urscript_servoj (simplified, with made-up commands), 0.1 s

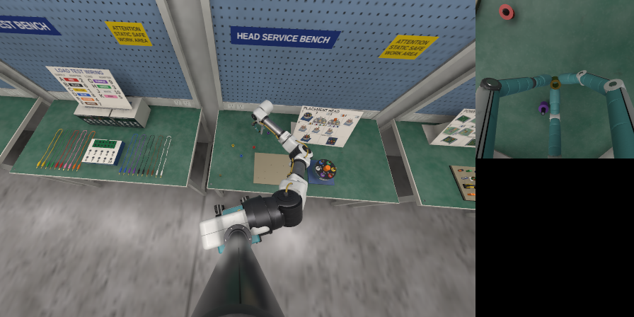R joints 46 41 -50 80 57 -91 42, 620 -363 71, 1 0 -100, 97 -25 1, 10, tips 0 -11 199, 11 6 200, -9 6 199. Torso joints 481. Base. Camera 32 -23 1180, 35 -9 -93, -26 -96 0
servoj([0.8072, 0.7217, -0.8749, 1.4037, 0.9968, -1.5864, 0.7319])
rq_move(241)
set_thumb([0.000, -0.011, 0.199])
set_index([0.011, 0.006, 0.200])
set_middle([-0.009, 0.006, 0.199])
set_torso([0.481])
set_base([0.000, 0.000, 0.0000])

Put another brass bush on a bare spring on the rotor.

servoj([0.6894, 0.9050, -0.7992, 1.6233, 1.0680, -1.6025, 0.7597])
rq_move(255)
set_thumb([0.000, -0.004, 0.196])
set_index([-0.001, -0.002, 0.196])
set_middle([0.001, 0.001, 0.195])
set_base([0.000, 0.000, 0.0001])
